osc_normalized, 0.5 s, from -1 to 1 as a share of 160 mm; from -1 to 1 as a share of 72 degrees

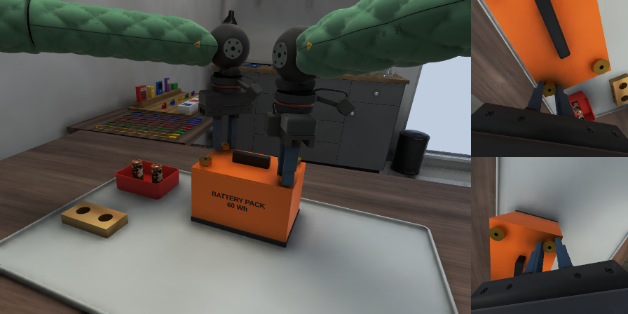R 839 -177 153, 0 0 -100, -88 -48 0, 23. L 932 -13 153, 1 0 -100, -77 64 0, 23. Camera 333 -270 389, 86 33 -38, 38 -93 5

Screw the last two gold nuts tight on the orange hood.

[-0.002, 0.001, 0.005, -0.007, -0.001, -0.357, 0.31, 0.000, 0.000, 0.000, 0.000, 0.000, -0.051, 0.40]
